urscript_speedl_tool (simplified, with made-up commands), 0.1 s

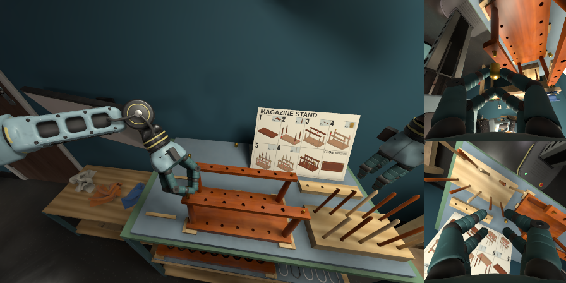R 417 332 242, 0 100 0, -93 0 -38, 27, tips 19 -21 131, 19 22 131, -19 21 131, -19 -21 131. L -61 369 232, 49 79 -37, 61 -1 79, 13, tips 19 14 130, 19 -15 131, -19 -4 127, -19 6 127. Base. Head 7 41. Camera 1418, 0 66 75, 100 0 0

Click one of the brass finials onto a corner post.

right: speedl(in_tool([0.000, 0.000, 0.000, 0.00, 0.00, 0.00]), a=5)
right: rq_move(194)
right: set_thumb([0.000, 0.000, 0.000])
right: set_index([0.000, 0.000, 0.000])
right: set_middle([0.000, 0.000, 0.000])
right: set_ring([0.000, 0.000, 0.000])
left: speedl(in_tool([0.005, 0.000, 0.005, 0.00, 0.00, 0.00]), a=5)
left: rq_move(255)
left: set_thumb([0.000, 0.040, 0.025])
left: set_index([0.000, -0.059, 0.045])
left: set_middle([0.000, -0.053, 0.040])
left: set_ring([0.000, 0.058, 0.040])
set_base([0.000, 0.000, 0.00])
set_head([0.00, 0.00])
